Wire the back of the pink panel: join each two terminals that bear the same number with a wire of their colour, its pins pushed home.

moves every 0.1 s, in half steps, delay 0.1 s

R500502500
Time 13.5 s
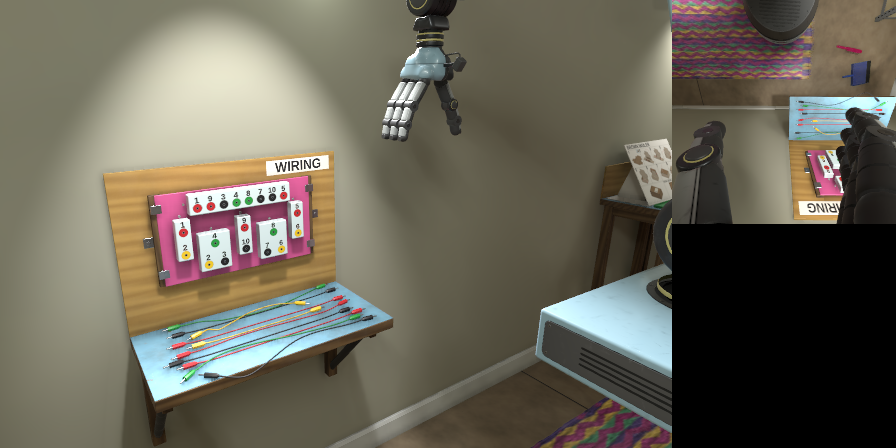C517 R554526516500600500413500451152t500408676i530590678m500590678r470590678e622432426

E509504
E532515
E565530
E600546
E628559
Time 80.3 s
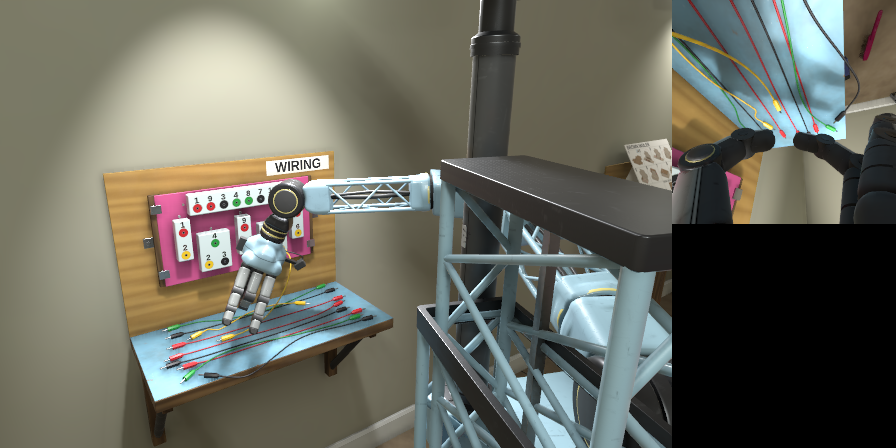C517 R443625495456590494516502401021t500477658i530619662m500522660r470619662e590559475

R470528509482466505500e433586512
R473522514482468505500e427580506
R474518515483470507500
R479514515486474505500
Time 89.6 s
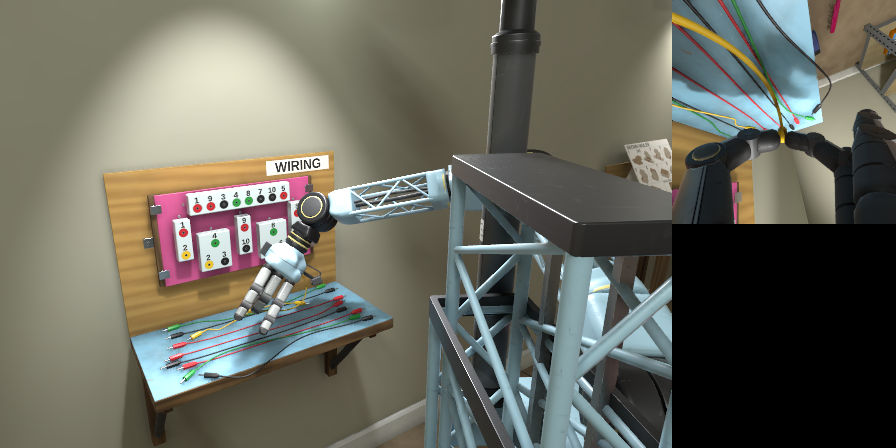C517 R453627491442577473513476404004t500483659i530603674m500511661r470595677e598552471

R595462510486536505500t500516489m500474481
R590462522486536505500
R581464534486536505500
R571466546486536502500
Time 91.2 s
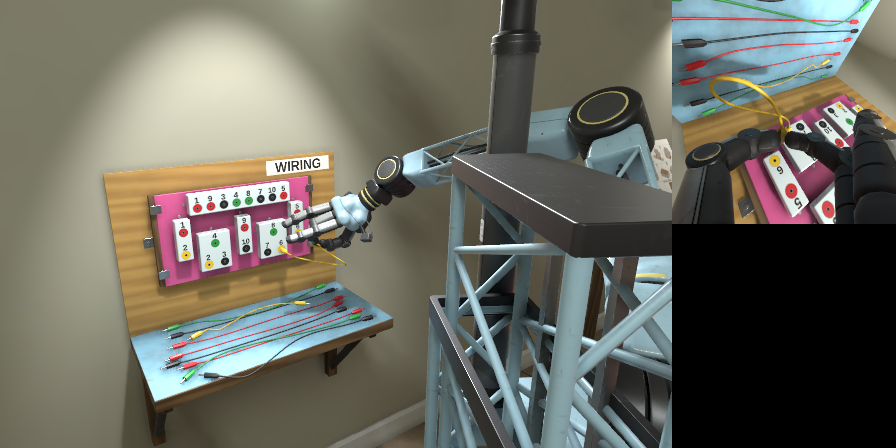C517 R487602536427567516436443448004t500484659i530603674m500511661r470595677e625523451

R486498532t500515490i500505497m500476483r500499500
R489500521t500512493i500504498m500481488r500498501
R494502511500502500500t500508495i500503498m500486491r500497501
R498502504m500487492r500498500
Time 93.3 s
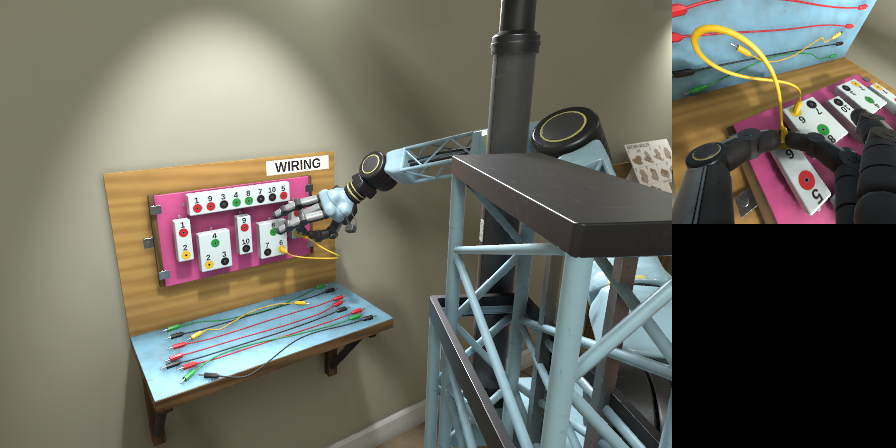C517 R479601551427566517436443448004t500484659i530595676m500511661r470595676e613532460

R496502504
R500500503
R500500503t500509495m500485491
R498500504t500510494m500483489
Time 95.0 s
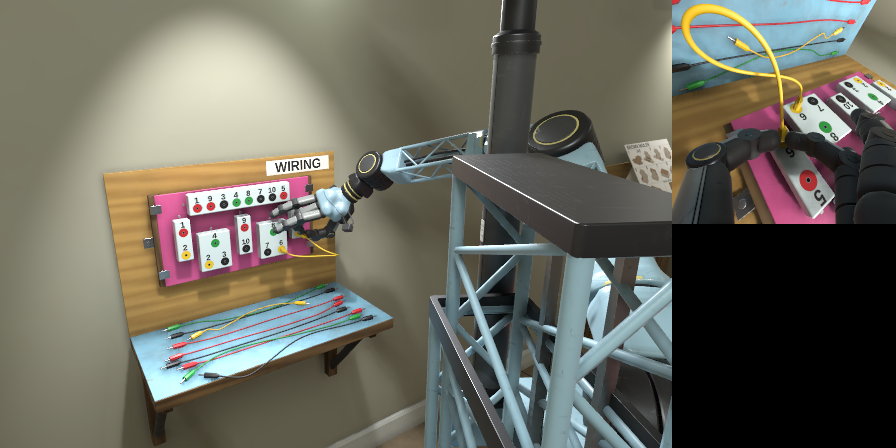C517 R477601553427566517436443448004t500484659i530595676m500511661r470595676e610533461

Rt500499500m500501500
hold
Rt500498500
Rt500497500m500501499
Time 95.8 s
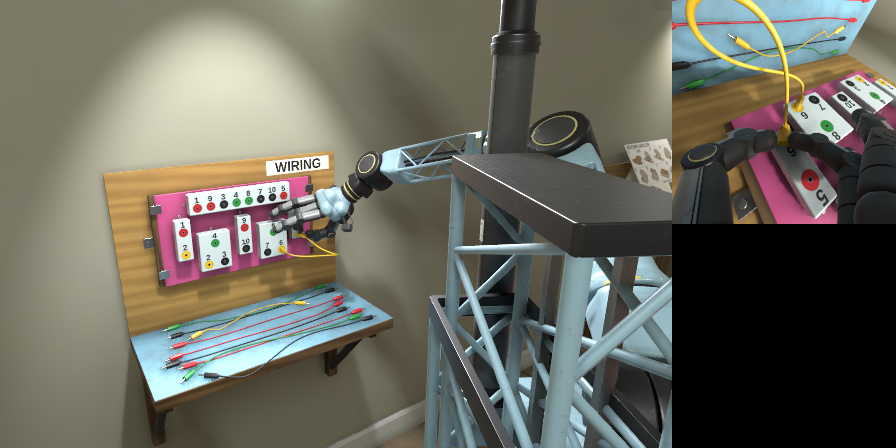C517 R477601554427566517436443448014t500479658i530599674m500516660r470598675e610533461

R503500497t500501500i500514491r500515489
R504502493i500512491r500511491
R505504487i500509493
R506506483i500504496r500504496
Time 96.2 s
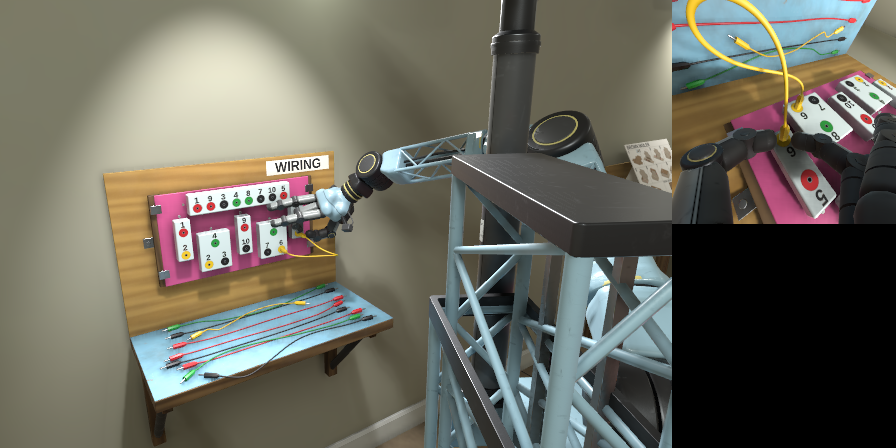C517 R477601553427566517436443448016t500479658i530620661m500519660r470620661e611533461

R506508483i500505496r500502498
R508508482
R506508483
R505506485i500501499
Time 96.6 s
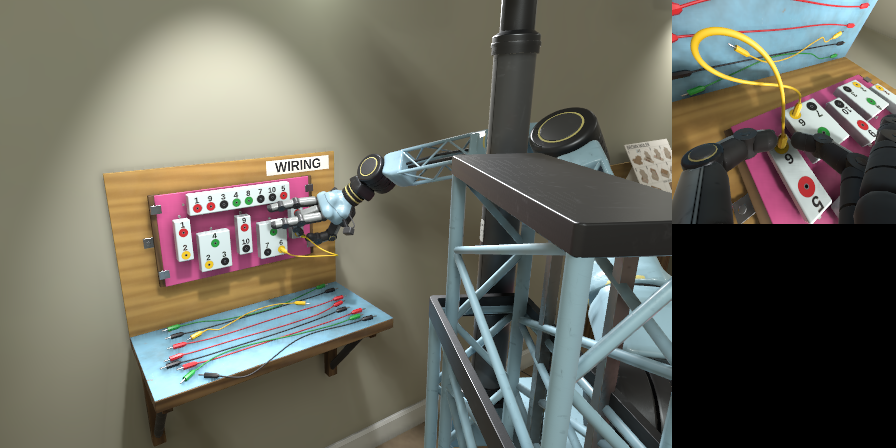C517 R478603550427566517436443448016t500479658i530624658m500519660r470624657e613532460

R505504490
hold
hold
hold
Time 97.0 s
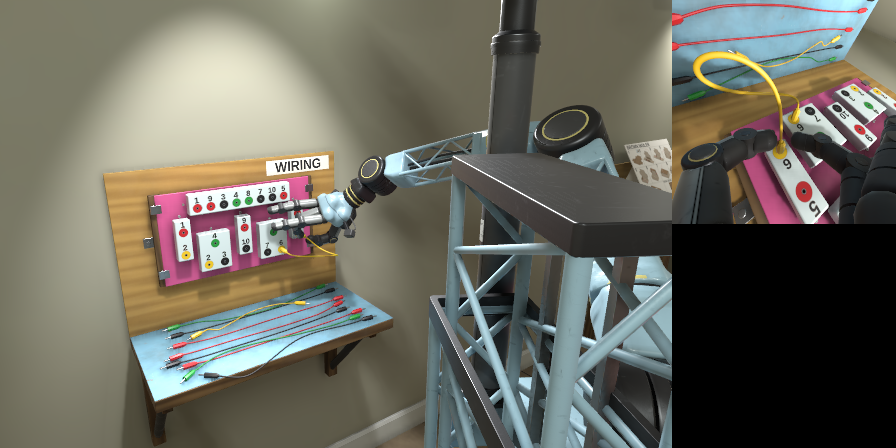C517 R478603548427566517436443448016t500479658i530625657m500519660r470624657e614531459

Rt500502500m500498500
Rt500505500m500495500
R501502499m500495500
Rt500505500m500495500
Rt500504500m500495500
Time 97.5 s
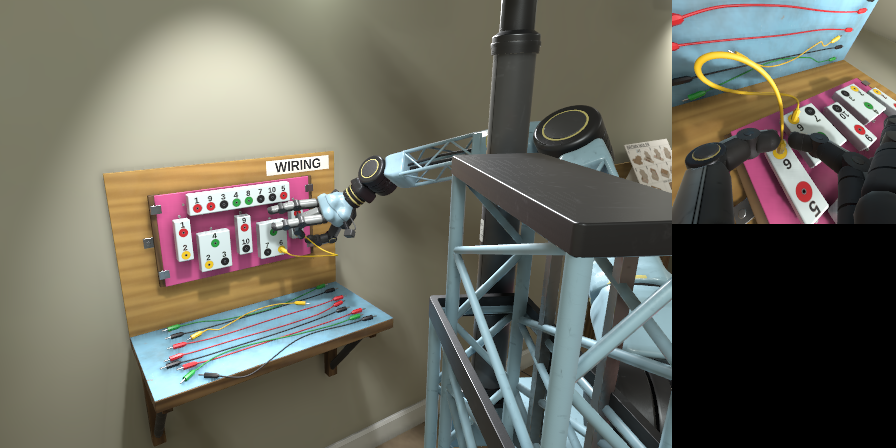C517 R478603548427566517436443448007t500483658i530625657m500514660r470624657e614531459

Rt500504500m500495500
Rt500504499m500495499
Rt500500499m500499499
Rt500505496i500496503m500491495r500497503
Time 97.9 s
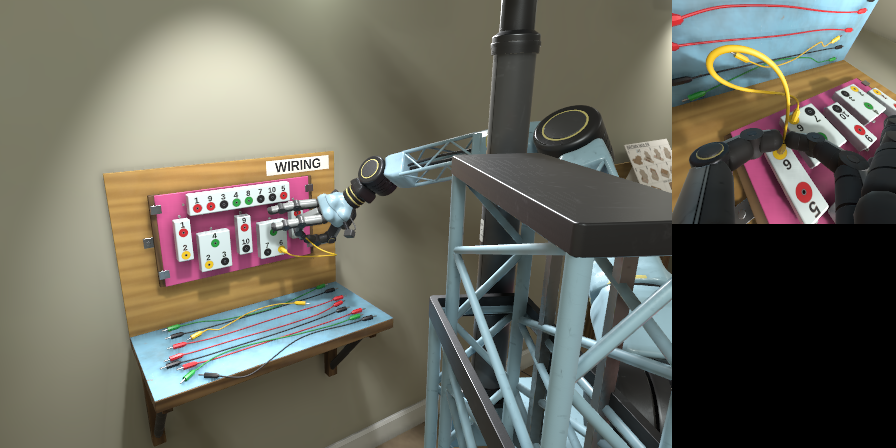C517 R478603548427566517436443448001t500486659i530625657m500511661r470624657e614531459

Rt500509494i500493506m500485491r500494505
Rt500512493i500493506m500481488r500493506
Rt500512493i500492506r500492506
Ri500492506m500482489r500492506
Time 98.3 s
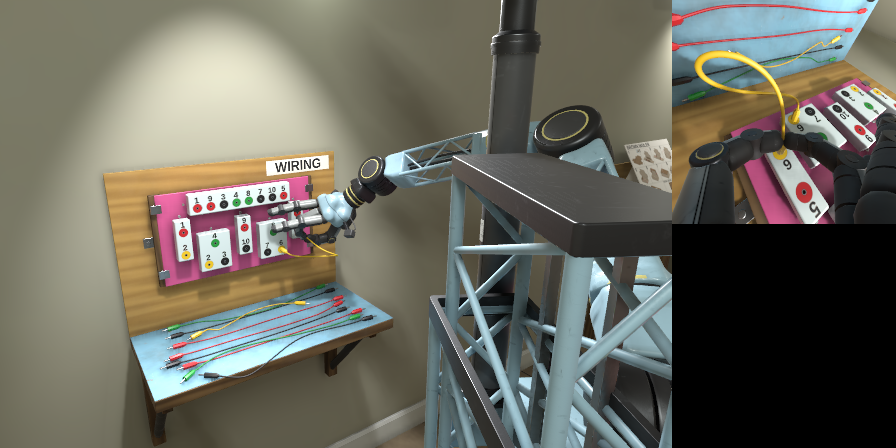C517 R478603548427566517436443448000t500487658i530618662m500509659r470618662e614531459

R501500501t500510494i500492506m500484490r500492506
R498502504t500507496i500492505m500489494r500492505
R494502508t500508496i500492505m500488493r500492505
R493504513t500509495i500492505m500485492r500492505
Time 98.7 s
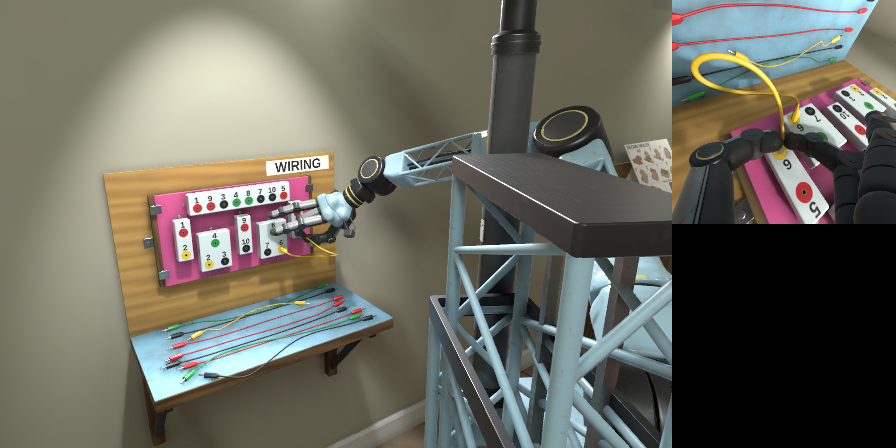C517 R478604548427566517436443448000t500487658i530608670m500509659r470609669e613531459

R491504514t500511494i500492505m500483490r500492505
R491504514t500512493m500481488r500492504
R491504511t500513492i500497501m500478486
R491504514t500514491i500499500m500477485r500496502
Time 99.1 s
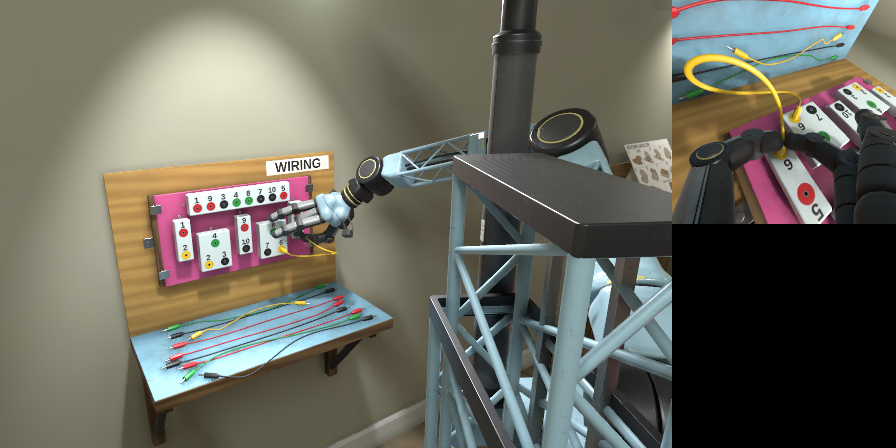C517 R477604549427566517436443448000t500488657i530600675m500509659r470599674e612532460

R491504514i500499500r500497501
Ri500497501r500497501
Ri500496501
hold
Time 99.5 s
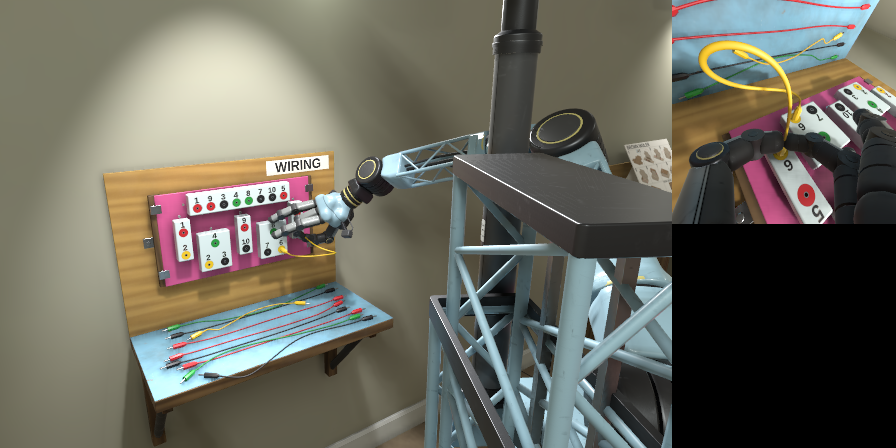C517 R477604550427566517436443448000t500488656i530597675m500508657r470595676e612533461

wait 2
R492496515
R490492515
R485494514
R483496511500500500500
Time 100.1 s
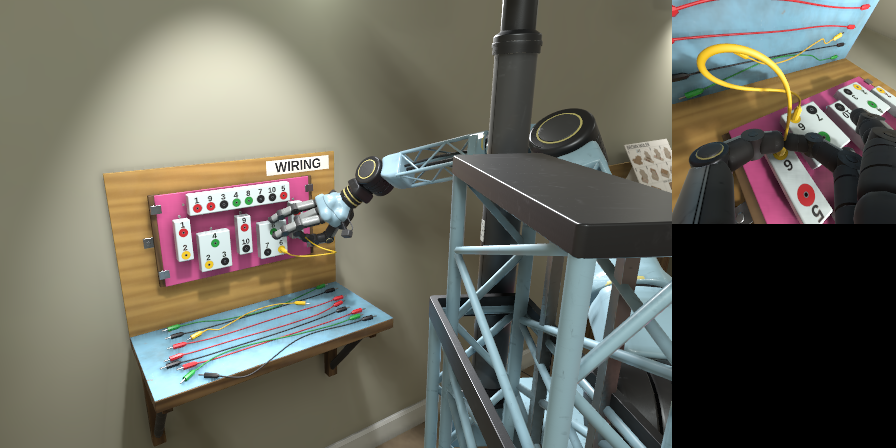C517 R477604549427566517436443448000t500488656i530595676m500508657r470594676e611532460

R483500511
R485506514
R491510517
R495512518
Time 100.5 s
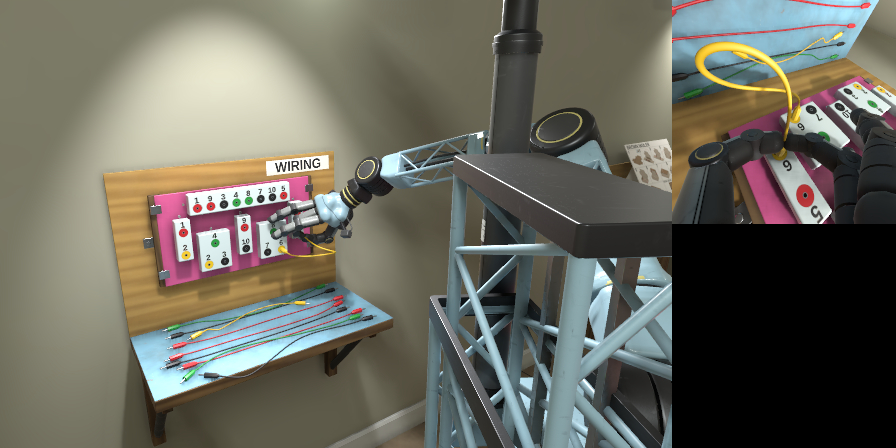C517 R476604549427566518436443448000t500488655i530595676m500508657r470594676e611532460

R499510520
R501506521
R501500521
R498496518
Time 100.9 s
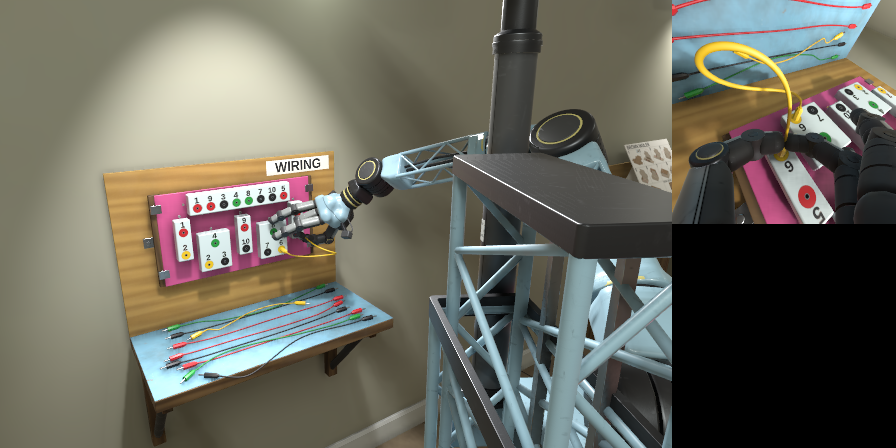C517 R476604550427566518436443448000t500489655i530595676m500509656r470594676e612533461

R497498514
R495500510
R494500508
hold
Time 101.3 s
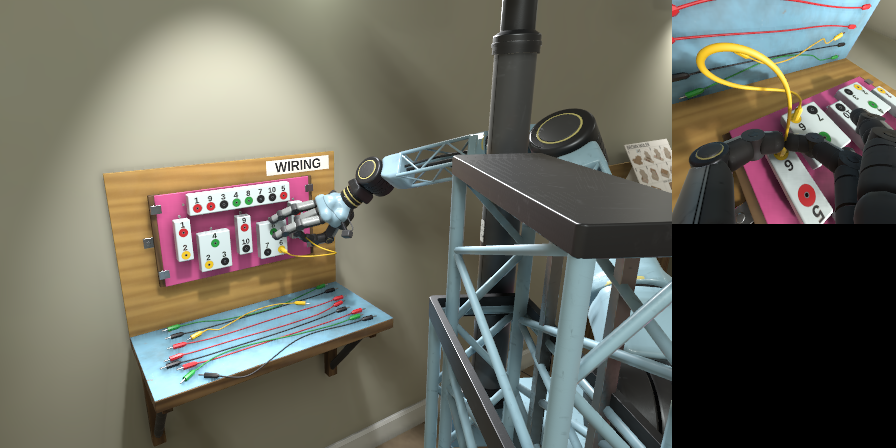C517 R477604550427566517436443448000t500489655i530595676m500509657r470594676e612532460

R494502508
hold
hold
Re481514509
Re490526515
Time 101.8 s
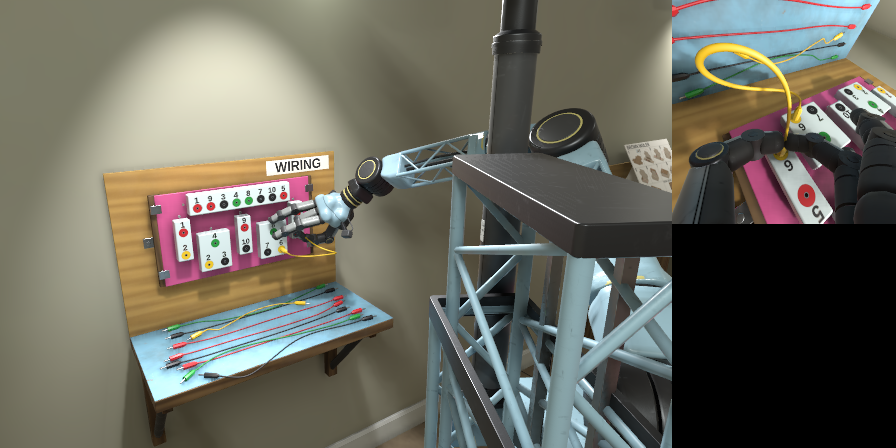C517 R477604550427566517436443448000t500489655i530595676m500509657r470594676e612532460

Re494534520
Re494536520
Re494538520
Re494540520
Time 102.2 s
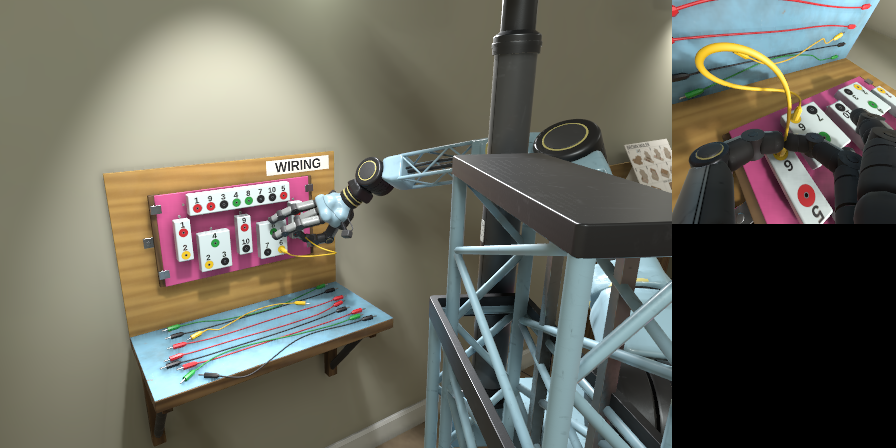C517 R477604549427566517436443448000t500489655i530595676m500509657r470594676e615537462

Re495542521
R495500510e492542521
Re492544521
Re491546520
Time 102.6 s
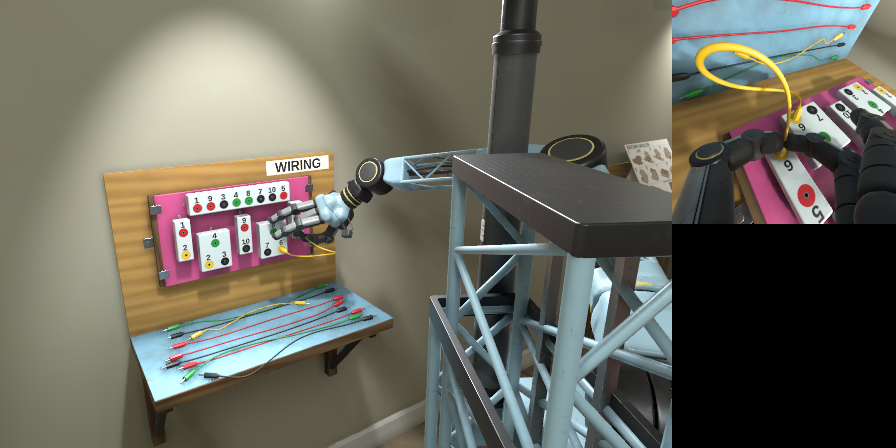C517 R476604549427566517436443448000t500489655i530595676m500509657r470594676e618544465

Re487546521
Re488548519
Re487550521
Re485552519
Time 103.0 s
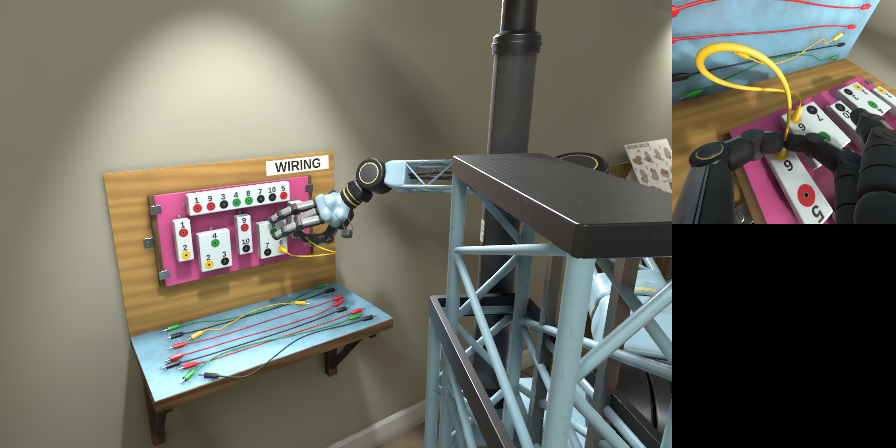C517 R476604549427566517436443448000t500489655i530595676m500509657r470594676e621553468

Re482552519
Re481552518
R495500510e481556518
Re478558518
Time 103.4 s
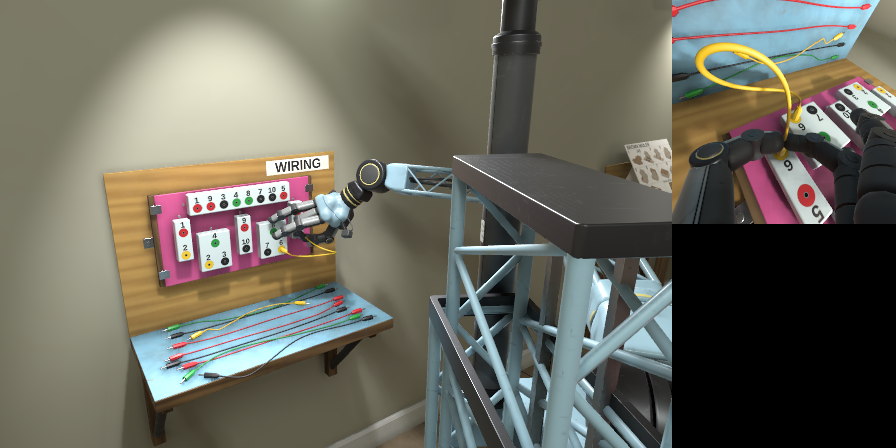C517 R476604549427566517436443448000t500489655i530595676m500509657r470594676e623563470

Re475558518
Re474558516
Re473556515
Re467556515
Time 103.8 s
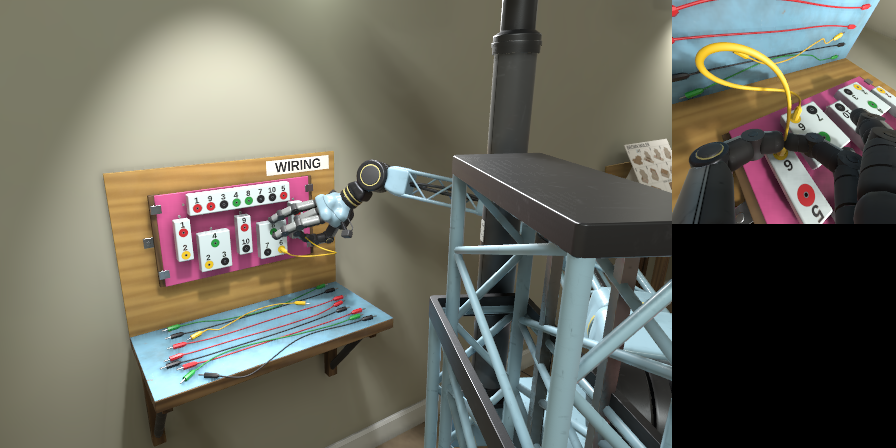C517 R476604549427566517436443448000t500489656i530595676m500508657r470594676e624574473

Re466556513
R497500511e464556512
Re463554510
Re459558512
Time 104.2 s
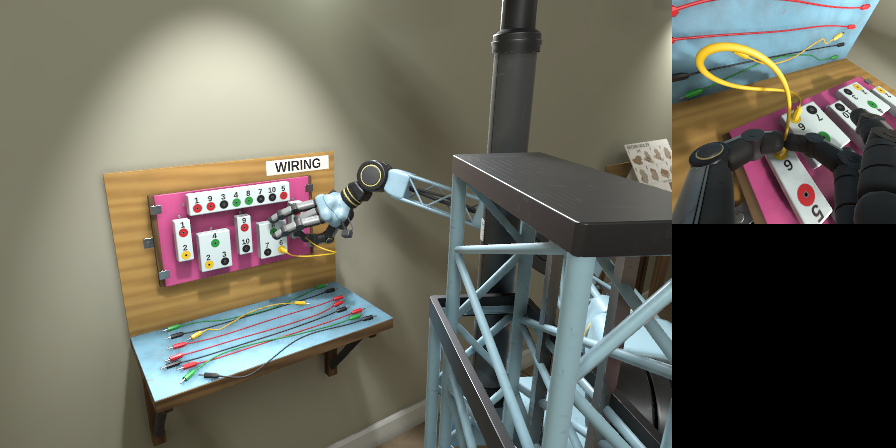C517 R476604549427566517436443448000t500489656i530595676m500509657r470594676e622586474

R497500511500500500500
hold
Ri500500501
R498500510t500511494i500503499m500481489r500504498
Rt500501498i500515492m500494496r500514493
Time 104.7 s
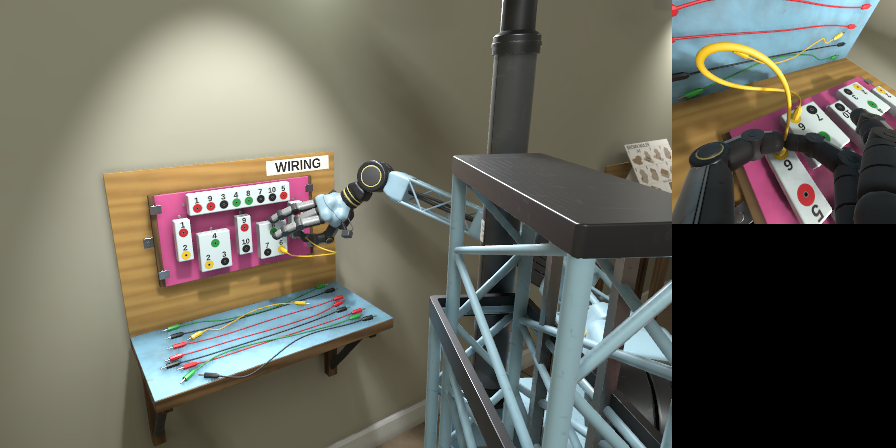C517 R476604549427566517436443448000t500489656i530595676m500509657r470594676e620594475

R503498506t500491502i500521488m500508502r500523487
R507496502t500489502i500519488m500512503r500521487
R517494495t500488502i500515488m500514503r500516489
R529490484t500493502i500510491m500509502r500510492
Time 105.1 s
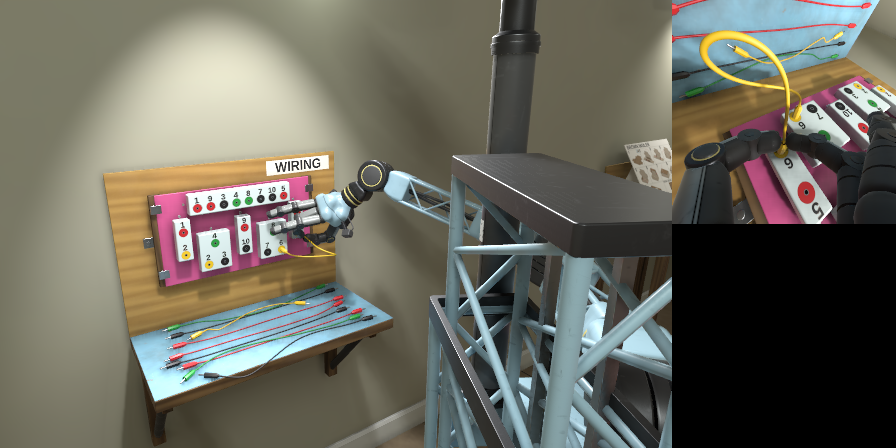C517 R477604550427566518436443448008t500483657i530614666m500514659r470615665e620594475

R545486477499502499500t500497501m500503501
R556482475499506499500m500499500
R562478472499512496500t500501500
R564476472497518494500i500501500
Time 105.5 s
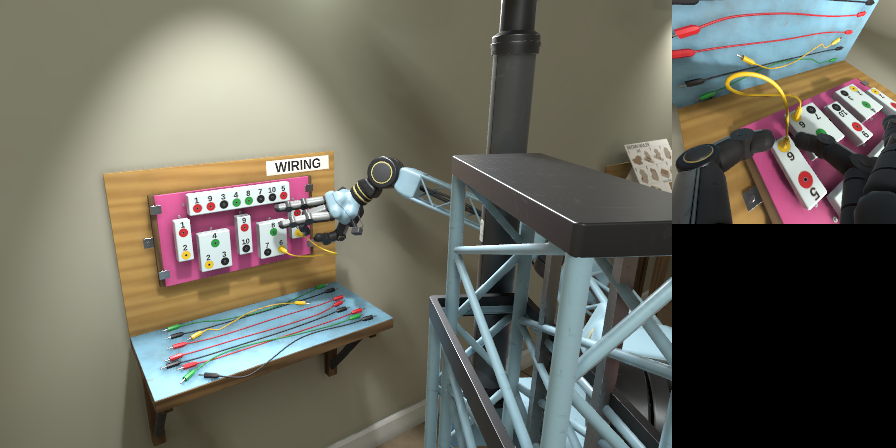C517 R484601546428567519435443450023t500476658i530624657m500522661r470624657e629591473

R562474475497526494500
R557476479496532493500e507536499
R556478480496536490500e478572512
R554486485495540489500e487538507
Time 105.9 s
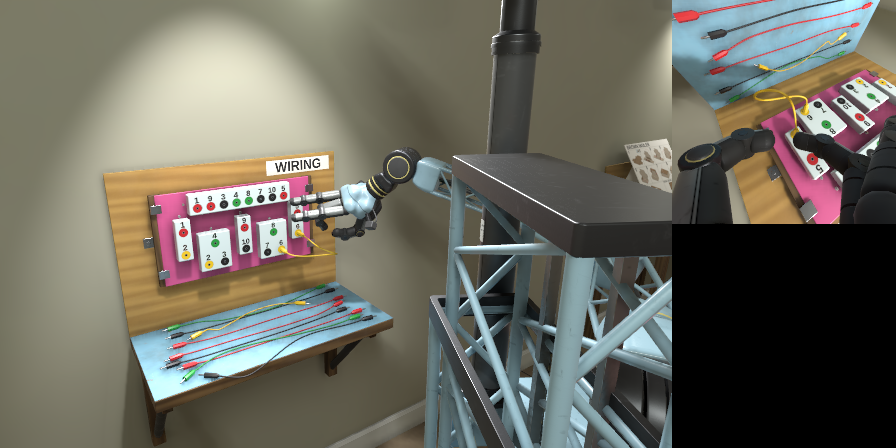C517 R497595541434569530425446462021t500477658i530625657m500521660r470625657e640586468

R559480483496542487500e496482501
R559486483496540487500e496478501
R560496490495540489500
R563496491496540490500
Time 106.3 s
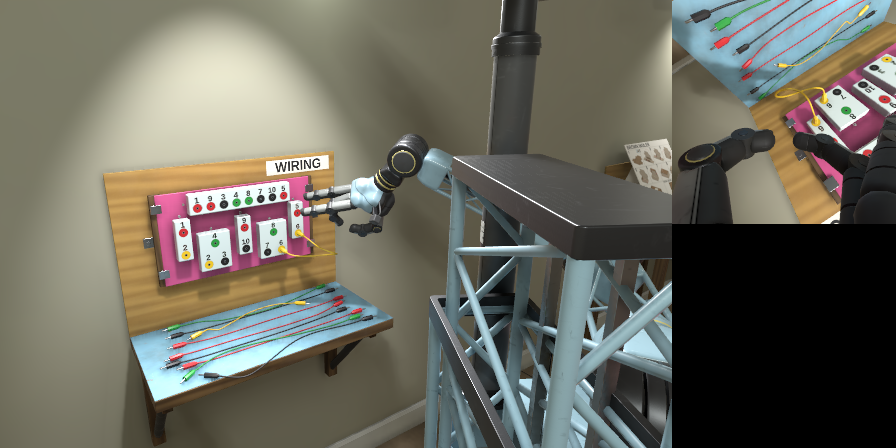C517 R508593538450575543414451487021t500477658i530625657m500521660r470625657e641591468

R564500489496540487500e479506509
R564508495496538487500e466534516
R560520496495538489500e464534517
R564518495496540487500e479500509
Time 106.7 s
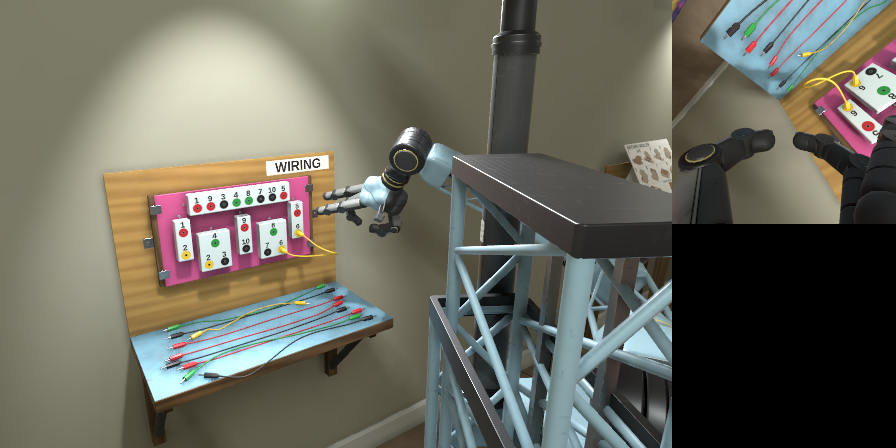C517 R521593537469580552410457512021t500477658i530625657m500521660r470625657e642592468

R558524495496540487500e480484508
R555534497496540487500e484480507
R552540497495540489500e480484508
R547544494495540489500e476484509
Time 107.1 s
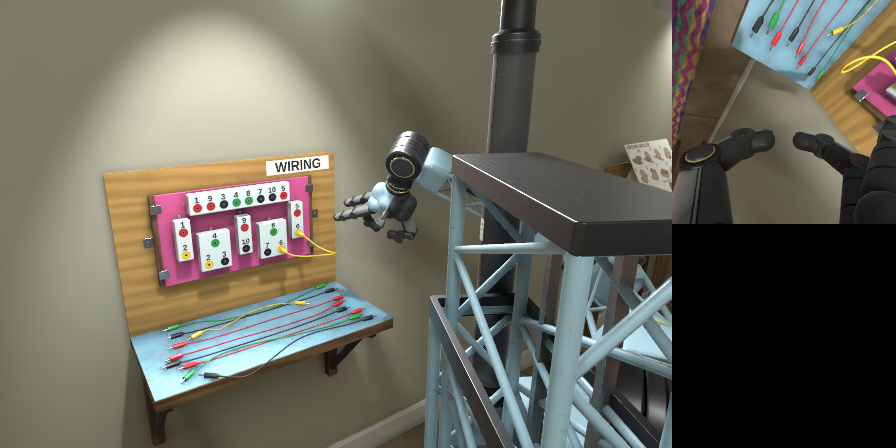C517 R533597536491582556414465538021t500477658i530625657m500521660r470625657e642592468

R538554491495540489500e476474509
R530558488496540487500e479446506
R520564484496538487500e473426506
R509574478495538489500e463424507
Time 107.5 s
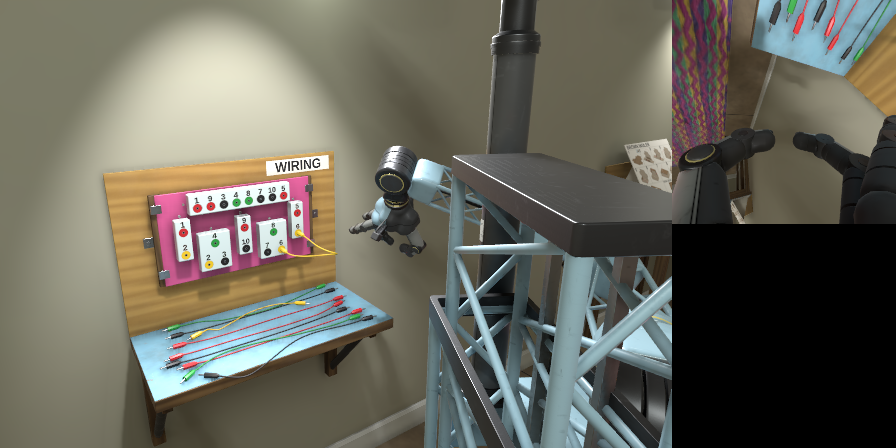C517 R542607534513584553426472561021t500477658i530625657m500521660r470625657e641587468

R492576469495538491500e444422511
R477576455495538491500e425416513
R462576448495534491500e402416515
R452570441495532491500e389418514
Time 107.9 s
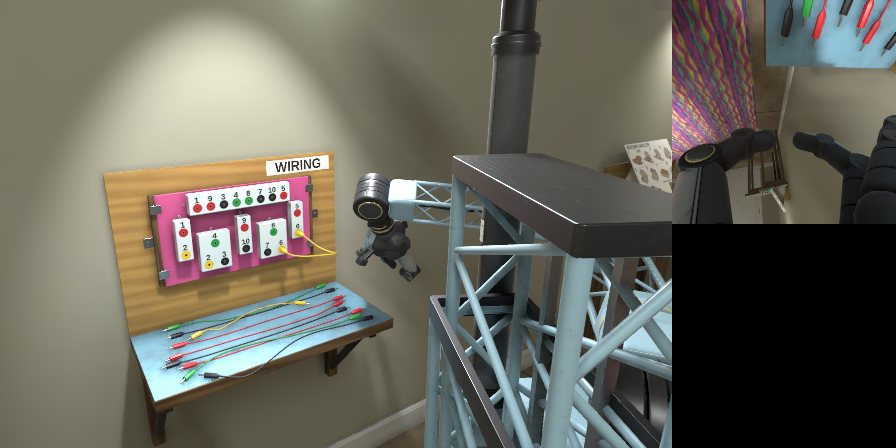C517 R541622528533583545444479580021t500477658i530625657m500521660r470625657e633572469

R449560440496526493500e389424508
R452546446496520496500e397432501
R463532458497514500500e417450499
R475520471497510500500e441468498
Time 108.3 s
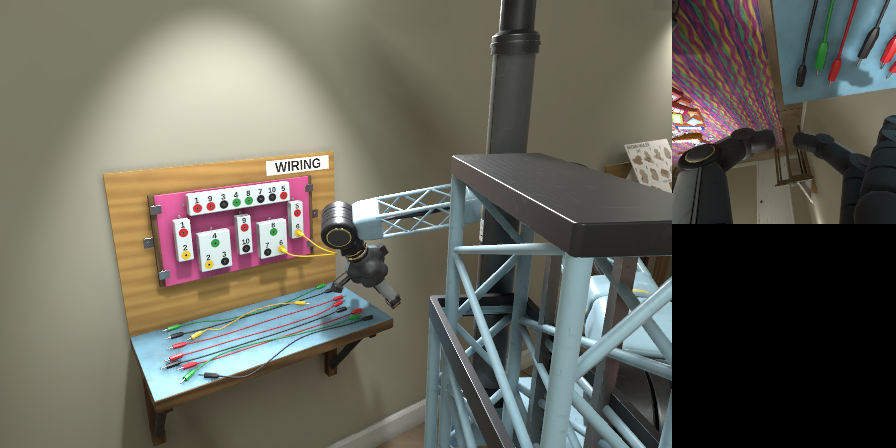C517 R532635517546581536459484590021t500477658i530625657m500521660r470625657e614556470

R489510483e462486500
hold
hold
hold
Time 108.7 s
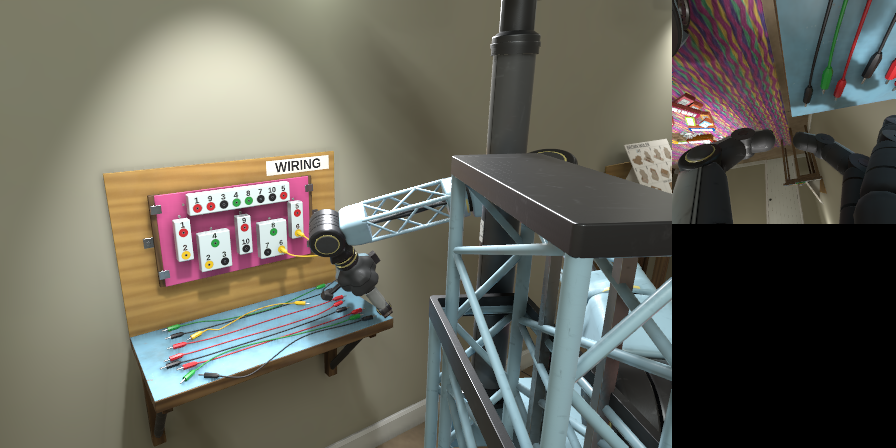C517 R528637512548582533463484592021t500477658i530625657m500521660r470625657e608551470

R500502500
R498506504e477498502
R493514510500498500500e467490500
R485524519500494500500e456486500
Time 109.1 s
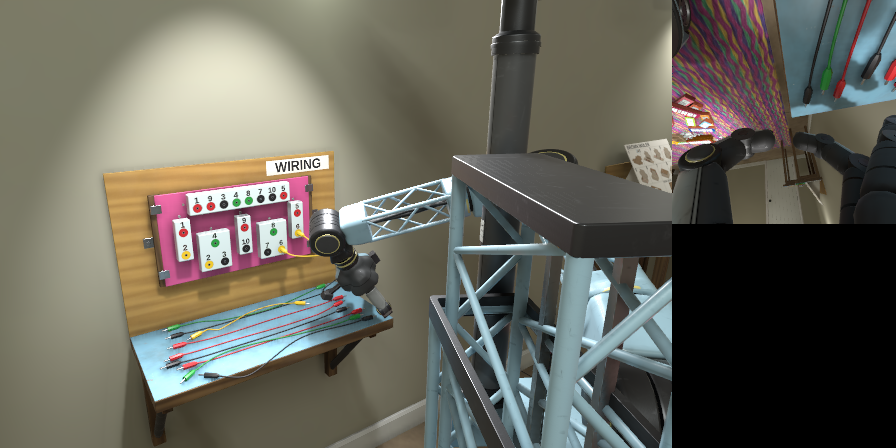C517 R528637513547582533463485592021t500477658i530625657m500521660r470625657e608551470

R477532528500492500500e455500504
R475536532501492501500
R478536532501492501500
R482532525
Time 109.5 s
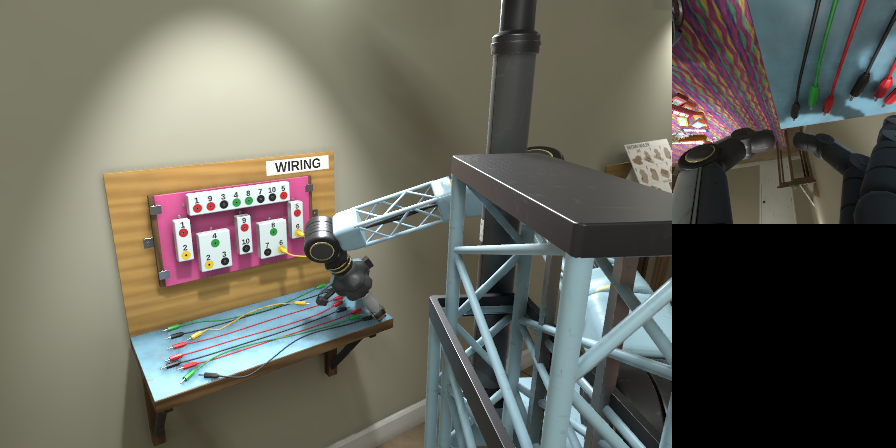C517 R524643518546582535459485590021t500477658i530625657m500521660r470625657e602551470

R490528515
R496524507
R499520501
R501514499e489516505
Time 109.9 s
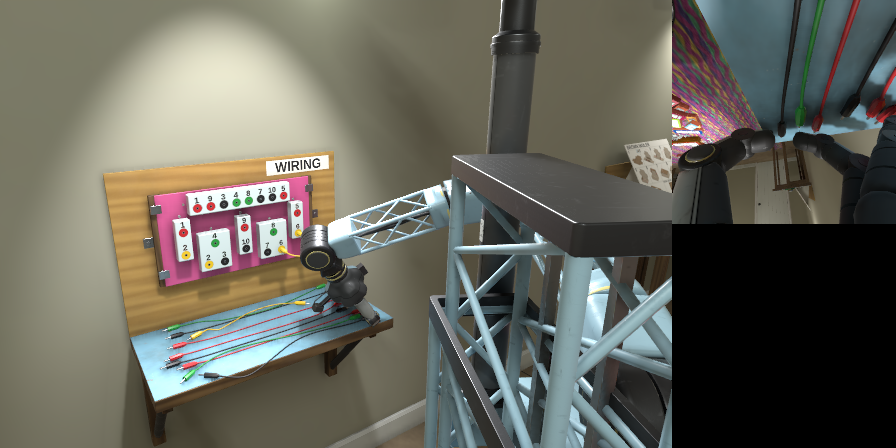C517 R521649522545582536457485589021t500477658i530625657m500521660r470625657e598554472

R503510500
R503506500
hold
hold
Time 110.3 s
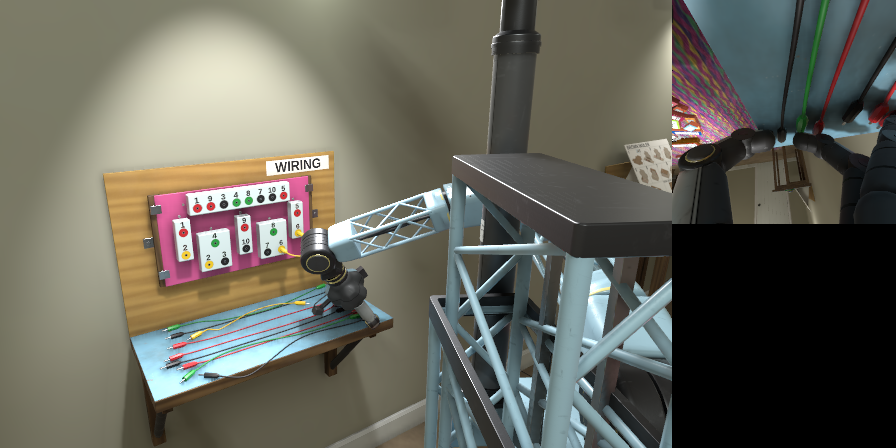C517 R521651522545582536457484589020t500477658i530625657m500521660r470625657e599556472

Rt500499501
hold
Rt500501501m500498500
Rt500504501m500495500
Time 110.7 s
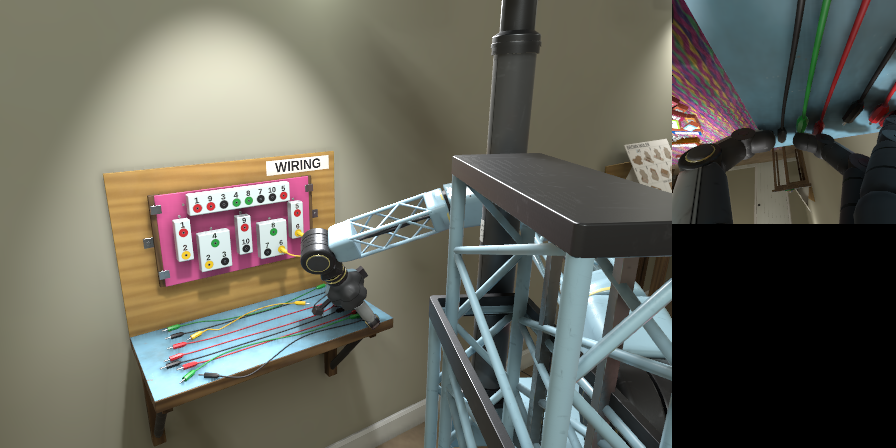C517 R521651522545582536457484589020t500478657i530625657m500521660r470625657e599556472

Rm500495500
Rt500504500m500495500
Rt500503500m500495500
Rt500503500m500495500
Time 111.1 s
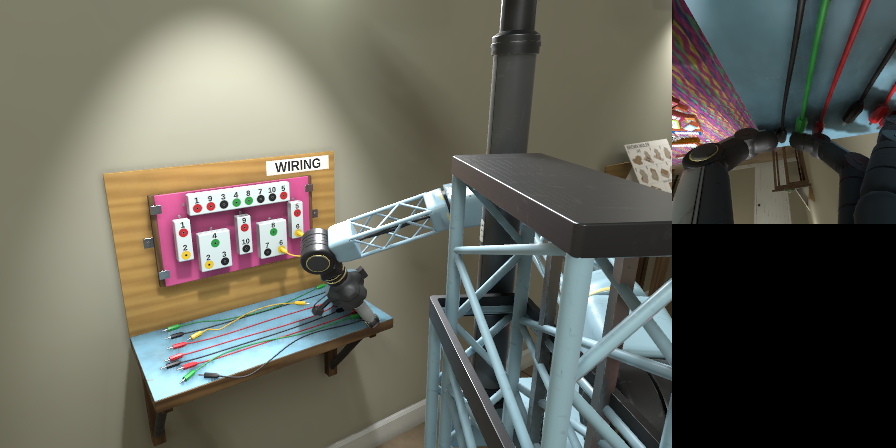C517 R521651522545582536457484589012t500481658i530625657m500516660r470625657e599556472

Rt500503500m500495500
Rt500503500m500495500
Rt500499500m500499499
Rt500505497i500498502m500490494r500498502
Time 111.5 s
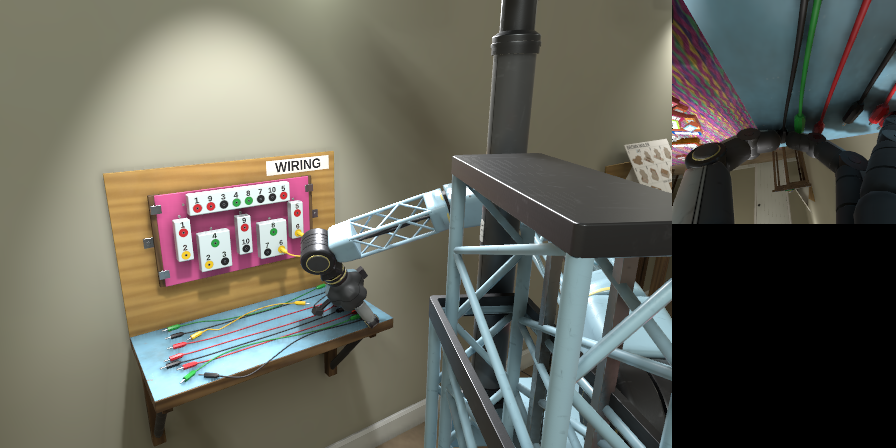C517 R521651522545582536457484589005t500483658i530625657m500512661r470625657e599556472

Rt500511493i500494505m500481487r500494505
Rt500515491i500491508m500476483r500491508
Ri500492507r500492507
Rt500516490i500492506m500475483r500492506
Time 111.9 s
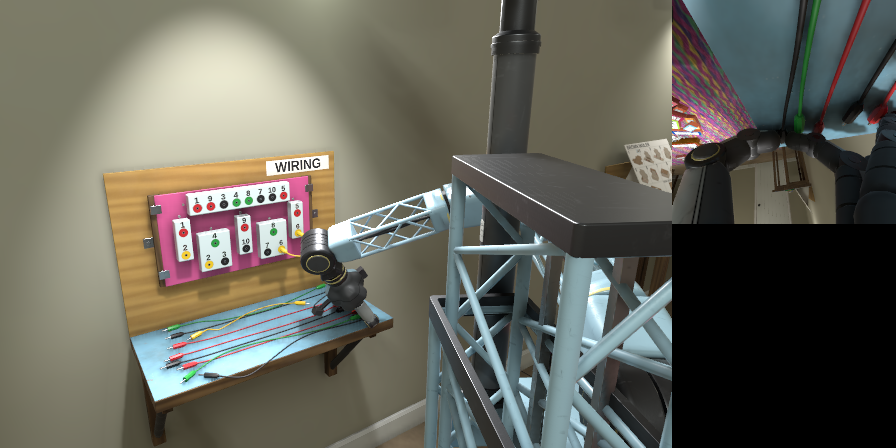C517 R521651522545582536457484589004t500483658i530621660m500511660r470620661e599556472

Ri500491507r500492506
Ri500490508r500494504
hold
R504502499
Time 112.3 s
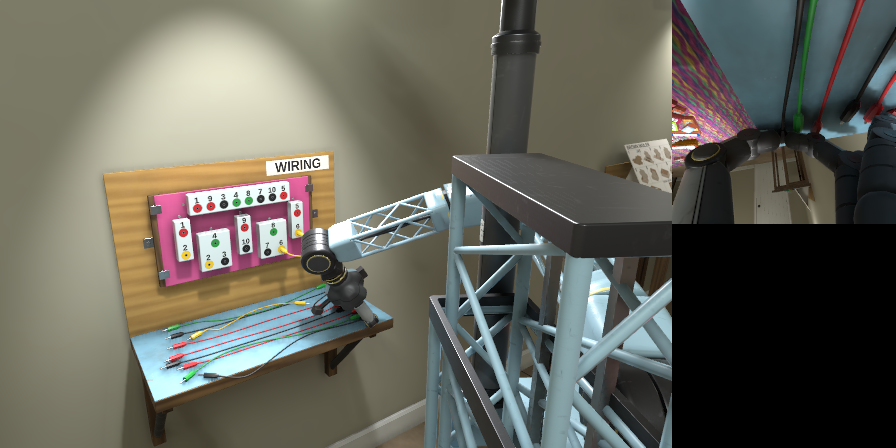C517 R521650522544582537457482589004t500483658i530617664m500511660r470609670e599556472

R504496496
R507484490
R509472480
R514464465e499478493
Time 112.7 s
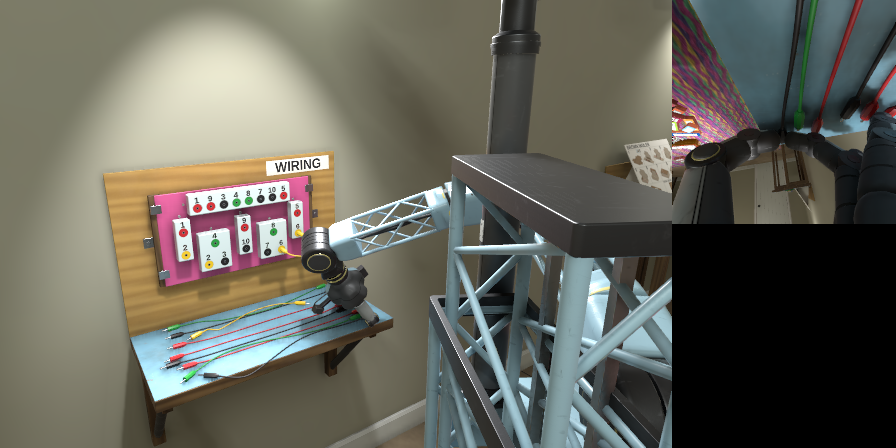C517 R521649521544582537457483589004t500483658i530613667m500511660r470604673e600554471

R517464454t500513492i500496502m500480488r500503498e507474490
R520474454t500510494i500495503m500485491r500502499e506480492
R514482465
R508494482t500511493i500495503m500483489r500503498
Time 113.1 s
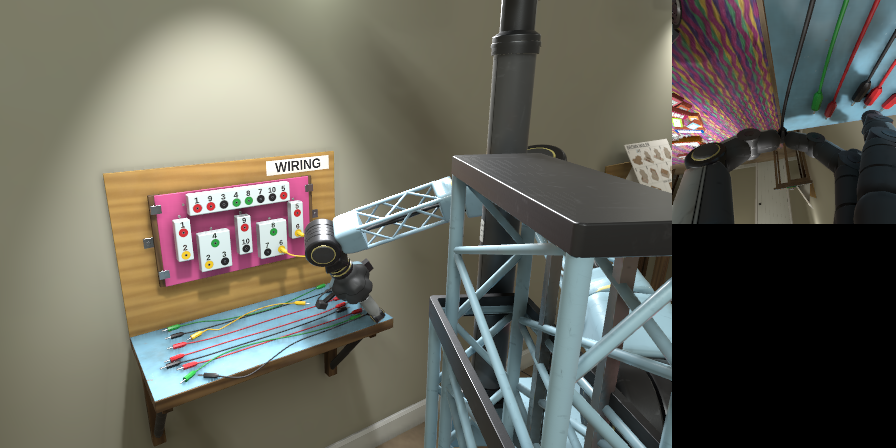C517 R524642513544582537457484589004t500483658i530606671m500511661r470604673e604549469

Rt500508495m500488493
hold
Rr500503498
R501500499
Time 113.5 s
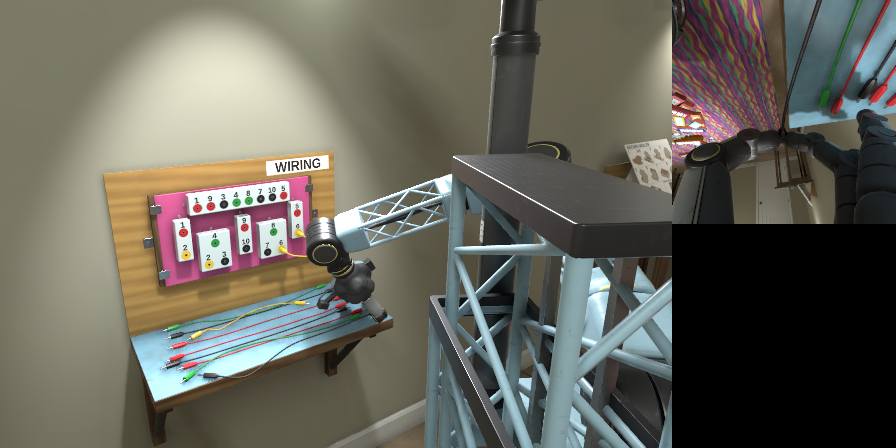C517 R525641511545582536457484589004t500483658i530602674m500511661r470604673e604548469

R504492496499496501500
R504480493499492501500
R507462487500484503500
R505448485501478504500e523466484
